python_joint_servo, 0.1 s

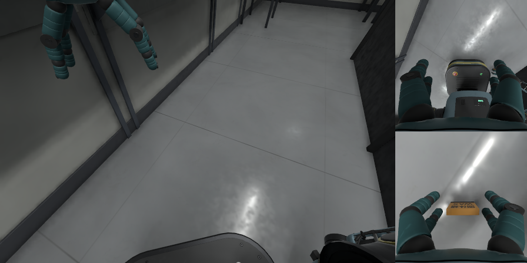R joints 11 86 -94 116 43 -38 -34, 45 -381 50, -30 1 -95, 3 100 0, 80, tips 18 -46 131, 19 50 131, -19 50 131, -19 -45 131. L joints 153 14 -123 77 -30 97 -42, 417 68 659, 0 0 -100, 0 -100 0, 112, tips 19 66 131, 19 -66 131, -19 -66 131, -19 66 131. Torso joints 93. Base. Head -11 49. Camera 128 -17 791, 65 -13 -75, -20 -98 0
right.servo_j([0.200, 1.506, -1.646, 2.025, 0.751, -0.655, -0.600])
right.gripper.move(0.080)
right.move_thumb(0.018, -0.046, 0.131)
right.move_index(0.019, 0.050, 0.131)
right.move_middle(-0.019, 0.050, 0.131)
right.move_ring(-0.019, -0.045, 0.131)
left.servo_j([2.669, 0.252, -2.144, 1.350, -0.532, 1.701, -0.728])
left.gripper.move(0.112)
left.move_thumb(0.019, 0.066, 0.131)
left.move_index(0.019, -0.066, 0.131)
left.move_middle(-0.019, -0.066, 0.131)
left.move_ring(-0.019, 0.066, 0.131)
torso.move(0.093)
base.move(0.000, 0.000, 0.000)
head.move(-0.201, 0.849)

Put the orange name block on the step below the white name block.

right.servo_j([0.097, 1.558, -1.704, 2.088, 0.128, -0.525, -0.079])
right.move_thumb(0.018, -0.045, 0.131)
right.move_index(0.019, 0.051, 0.131)
right.move_ring(-0.019, -0.046, 0.131)
head.move(-0.200, 0.847)
